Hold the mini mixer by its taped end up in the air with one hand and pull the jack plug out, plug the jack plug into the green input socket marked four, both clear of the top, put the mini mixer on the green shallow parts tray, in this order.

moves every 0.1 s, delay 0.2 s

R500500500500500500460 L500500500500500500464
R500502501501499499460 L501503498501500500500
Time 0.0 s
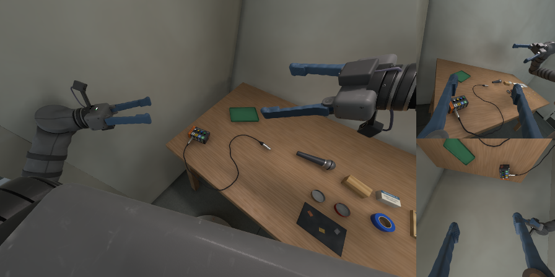C553 R547550323447550569443539428124e644568255 L455578339595507529530473408124e379612247

R500504503502498499460 L502507496503499501500
R499509507504495497500 L505515491506498502500
R498514512506492495500 L509524486509496504500
R497520516508489493460 L513534482512495505500
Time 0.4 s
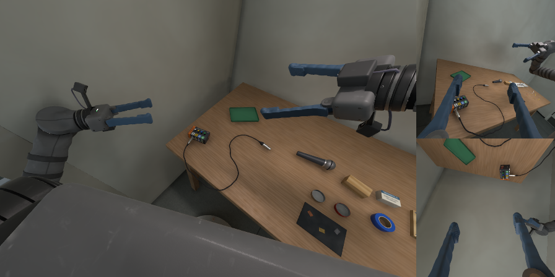C553 R547551324446549568445541427106e644569254 L455579338595507530531476408088e381613245

R496526519511486491460 L517541479515494507500
R495529519512484489460 L521546480517494508500
R495531518513483489500 L526547482519494510500
R493532514514482489500 L530547487519495512500
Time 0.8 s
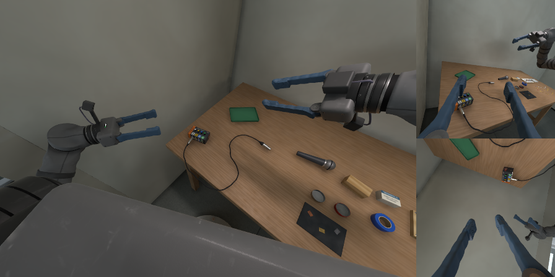C553 R546559330441548565460553425028e643574252 L460591332593507537538492408088e388617231

R492532511514482489500 L535546493519496514500
R491532507514482489500 L539543501518498515500
R489532504514482488500 L541539510517500517500
R488532501513483488500 L542534517515502518500e506512525
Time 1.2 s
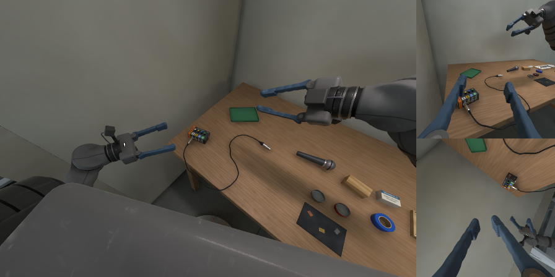C553 R543569334435546560482567428028e643579249 L471606329589511544542517411088e397620221

R487532498513483488500 L540529522513504518500
R487532495513482489500 L538524526510505519500
R487532493513482489500 L534521529507506519500
R486533490513482489500 L531517531505507520500
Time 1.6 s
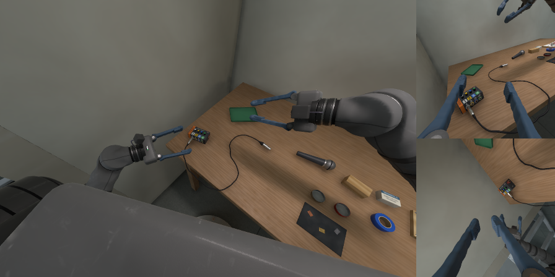C553 R539579333430547554505578438028e642582248 L484616335588520543534538414088e398624231

R485532488514482489500 L527516532502508520500
R484532486514482489500 L522514532500508521500e491493578
R485532484513482488500 L517513530498508521500e493488578
R486530483512483489500 L511511527496508520500
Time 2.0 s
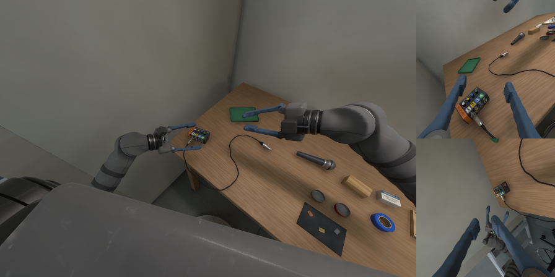C553 R535589330426548546526584453028e641585247 L494621344585537537517547414088e395625254

R487527484511485490500 L507510525495509520500
R489522486509488492500 L503510523493509520500
R492517489507491494500 L500510520492510519500
R495510493504494496500 L496510518491510519500
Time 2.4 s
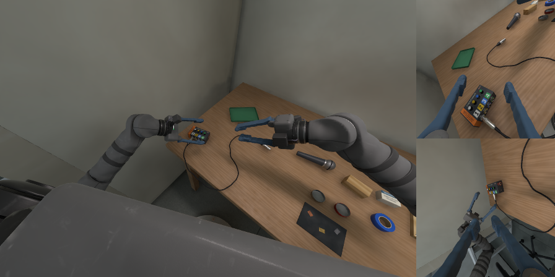C553 R530598325424552540542585470028e641586246 L497625352578556527498545411088e394619277

L494509516490510519500
L491509514489510519500
L489509513488511519500
L488509511487511519500
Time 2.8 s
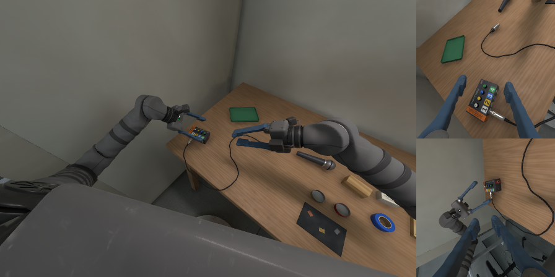C553 R529601323424553538546585475028e640586246 L496628357569571514482536408088e394611292

L486509511487512519500
L486508509487511518500
L486507508488511516500
L488505506490509513500
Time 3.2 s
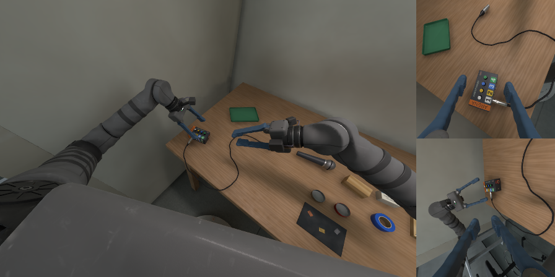C553 R529601323424553538547585475028e640586247 L492631361551586494463515408088e399598311

L491503504493506510500
L494502503495504507500
hold
L499500501
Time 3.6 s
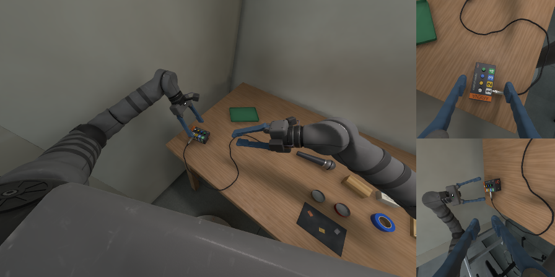C553 R529601323424553538547585475028e640586247 L489633363539590482455501411088e403591319

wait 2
L500500500
L498503501
L496506503
L491511506
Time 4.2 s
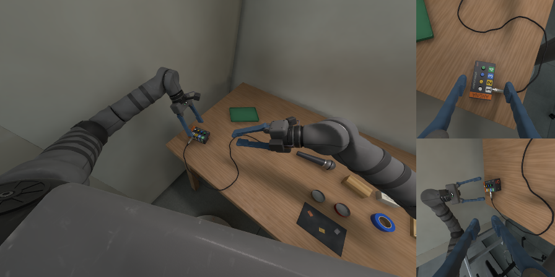C553 R529601323424553538547585475028e640586247 L489633363537591480454500411088e404590320

L487516509e498506495
L485520511
L487522511
L491521508
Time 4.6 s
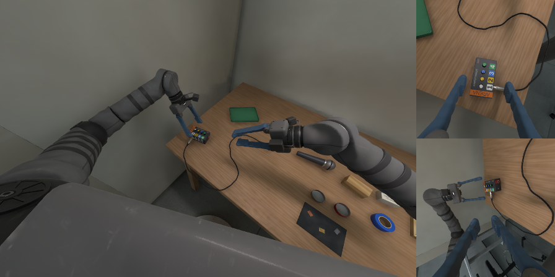C553 R529601323424553538547585475028e640586247 L486636365537591480454500411088e404591319

L494519505
L497515502
L499511501
hold
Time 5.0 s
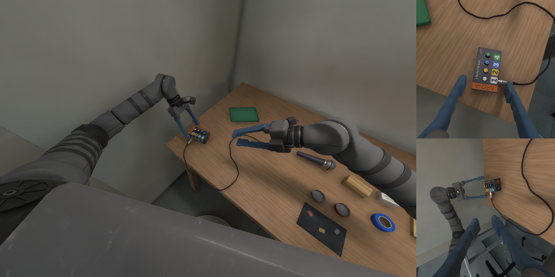C553 R529601323424553538547585475028e640586247 L483643368537591480454499411088e404593318

hold
L500501500
L500501500500500500460
L500500500500500500460
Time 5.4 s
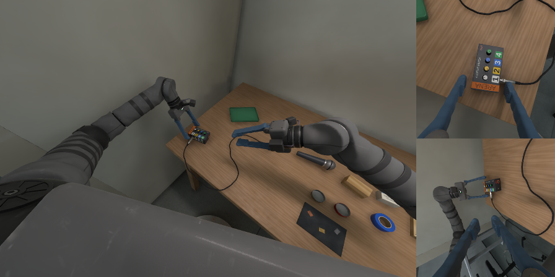C553 R529601323424553538547585475028e640586247 L483645368537591480454500411088e404593318

L500500500500500500460
hold
L500500500500500500460
L500500500500500500460
L500500500500500500490
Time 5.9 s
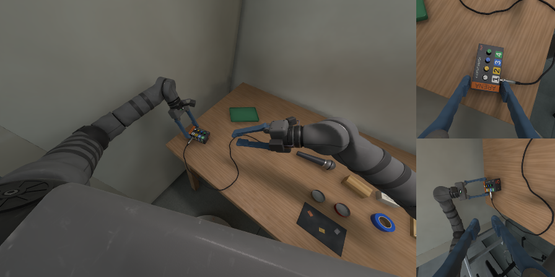C553 R529601323424553538547585475028e640586247 L483645368537591480454500411059e404593318

L500500500500500500490
L500500500500500500490
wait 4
L500497500
L500492500
L501485499500499499500
L503478498499498498500
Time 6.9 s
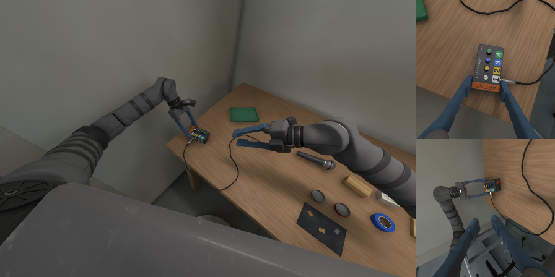C553 R529601323424553537547585475028e640586247 L483645368537591480454500411059e404593318

L506474495497495496500
L510471492494493494500
L514473488492490492500
R499501500 L519476484490487490500e500514491
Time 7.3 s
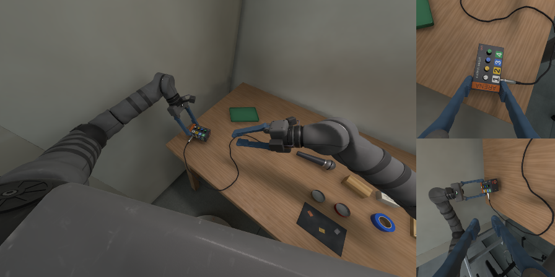C553 R529601323424553537547585475028e640586247 L484637367541589480458499409059e403592318

R497502501 L522479482489485489500e502521487
R494505503 L523480481488484488500
R488509506 L523481481487484488500
R481513509 L523480481487484488500
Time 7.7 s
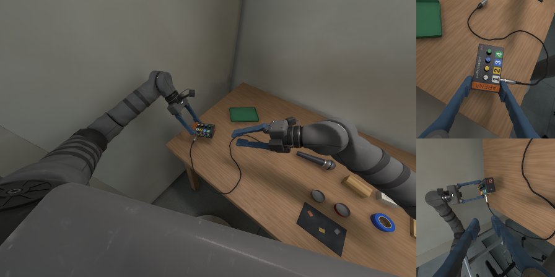C553 R528601324424553538547585475028e640587247 L491630361553582478471492404059e403597315

R474517512 L523480481488484488500
R470520514 L522481481488484488500
R469521514 L520483483489485489500
R473519513 L518485485490487490500
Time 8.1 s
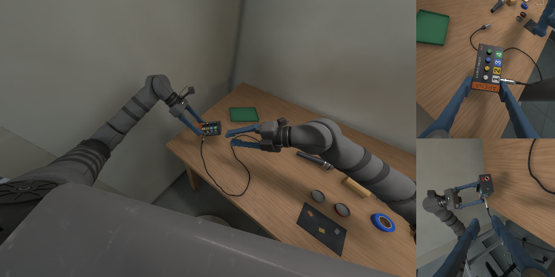C553 R522605327424553537546585475028e637590251 L497625356565573478485483403059e403602311

R479514510 L513488489492490492500
R485510507 L509491492495493494500
R491506504 L505495496497496496500
hold
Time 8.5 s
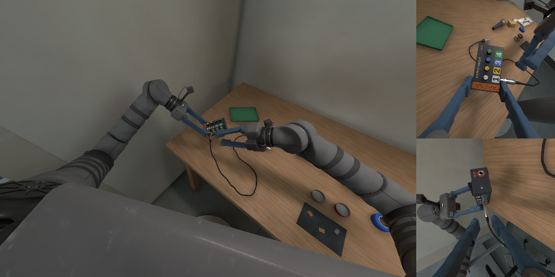C553 R514611331424553537547585475028e629596259 L503620351575563481498473404059e405610303

hold
hold
R500500500
hold
hold
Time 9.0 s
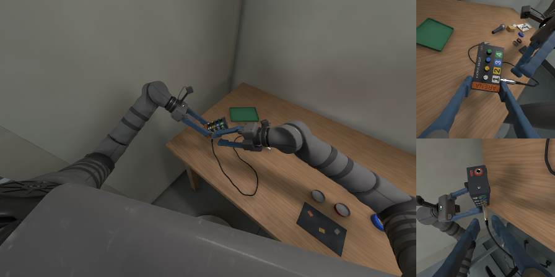C553 R513612331424553537547585475028e628597259 L503620351576562481499472404059e405611302

R498501501
R495503502
R490507504
R487509506
R485510506
R486510506
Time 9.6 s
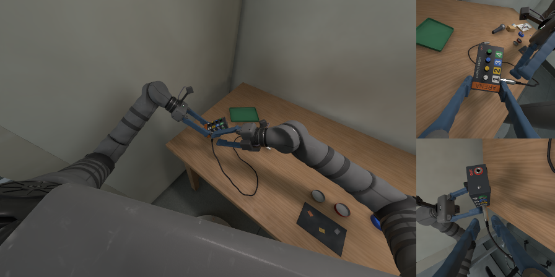C553 R510613332424553537547585475028e626598261 L503620351576562481499472404059e405611302

R489508505 L500499500
R493506504
R496503502
hold
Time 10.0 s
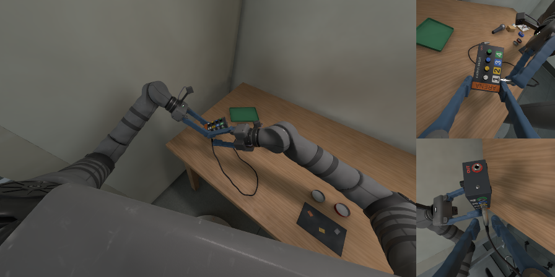C553 R506616334424553537547585475028e623600263 L503620351576562481499472404059e405611302

hold
R500500500500500500472
hold
R500500500
hold
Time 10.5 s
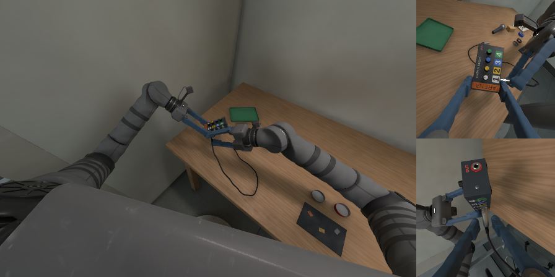C553 R506616334424553537547585475023e622601263 L503620351576562481499472404059e405611302

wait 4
R500500499500500498500
R500499497500499495500
R500499494500497490500
R500498492500495485500
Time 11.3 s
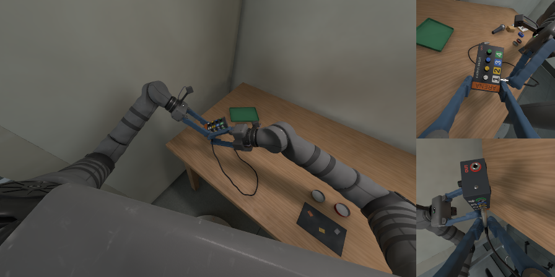C553 R506617334424554537547584475011e622600264 L503620350577561481498472404059e405611302

R500497489500494482500
R500497487500493480500
R500496484500494482500e493471530
R501495481500495485500e494476524
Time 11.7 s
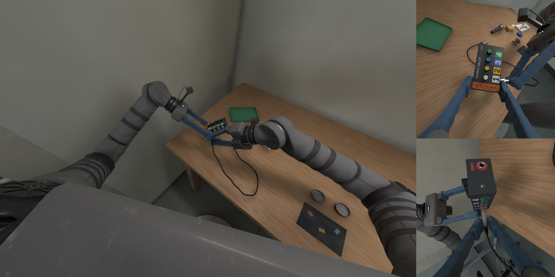C553 R506616333432565535561576477011e621592273 L504620350577561480497471404059e405611303

R501493478499496490500
R503492479
R509491485
R516490490
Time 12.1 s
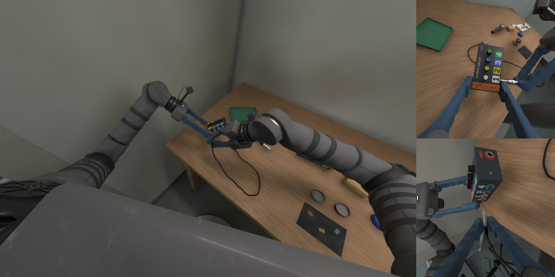C553 R506615327441575531573566480011e621586278 L503620351576562481498472404059e405611302

R523488497
R528487502
R528488505
R524491507
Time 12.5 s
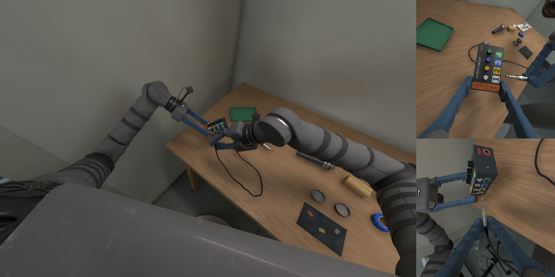C553 R511611324442575531574565481011e626583275 L503620351576562481499472404059e405611302

R516494508
R509497507
hold
R502500502
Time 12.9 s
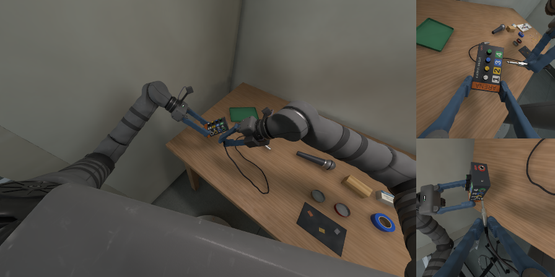C553 R518609326442575530574565480011e630580272 L503620351576562481499472404059e405611302

hold
hold
hold
hold
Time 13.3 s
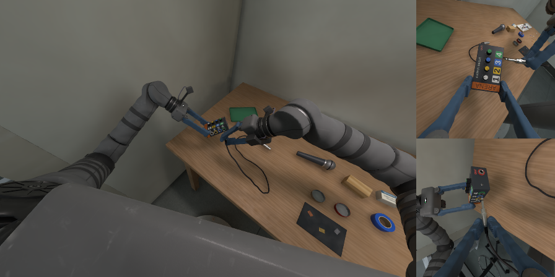C553 R519609327442576530574565480011e630580272 L503620351576562481499472404059e405611302

R500500502499499500500
R500501504498498500500
R500501506
R500502507
R501502507
R501502507
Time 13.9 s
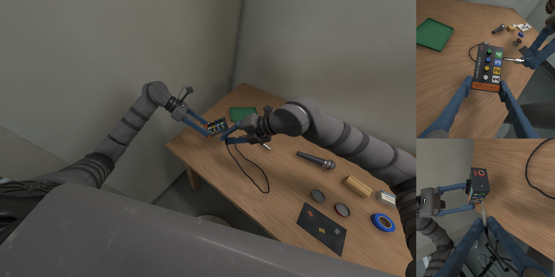C553 R519609328441576528574564481011e629580273 L503620351576562481499472404059e405611302

R500502507
R500502507
R500502507500501502500 L500499499500501499500
R500502507500501505500
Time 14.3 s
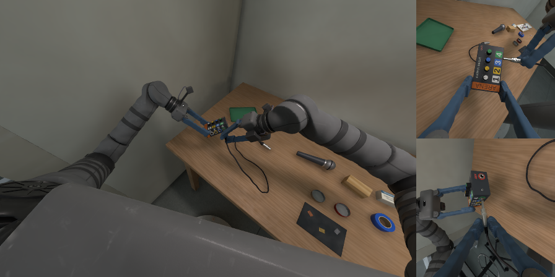C553 R519610330441576528574564481011e629580273 L503620351576562481499472404059e405611302

R499502507501503509500 L500499498500502499500
R499502508501504513500 L501499497
R499501509501506518500 L501499496500504499500
R500501509500506522500 L501499496499505498500
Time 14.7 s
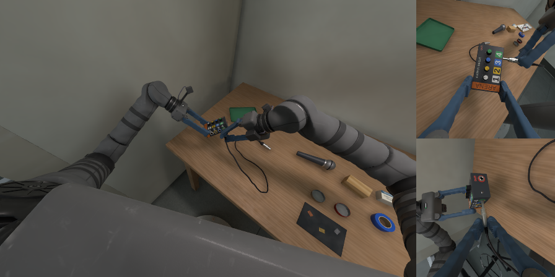C553 R519610332437572529570569480011e629583270 L503620351576562482499472404059e405611302

R500501509500507524500e502537462
R501501510500508524500e499538462 L501498496499504498500
R501501511501508524500
R501501511501508524500
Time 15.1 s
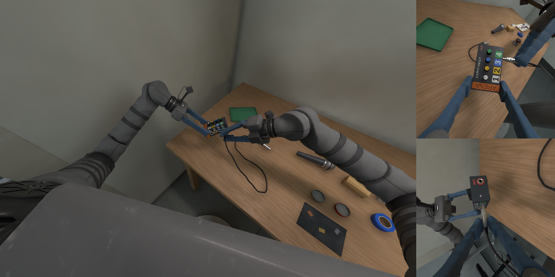C553 R519610334424557533551582476011e630594259 L503620351577561480498471404059e405611303

R501502512501508524500
R501502512501508523500 L503499493499505499500
R500502511501508520500
R500501510501507517500
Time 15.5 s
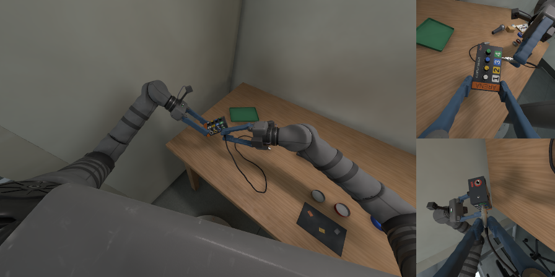C553 R519610336415536539526593473012e628604248 L503620352577561480498471404059e405611303

R500500506501505512500 L503499493e504502501
R500499502 L502499496500503499500
R500499499 L502500497500501499500
R500498497 L502500498500500500500
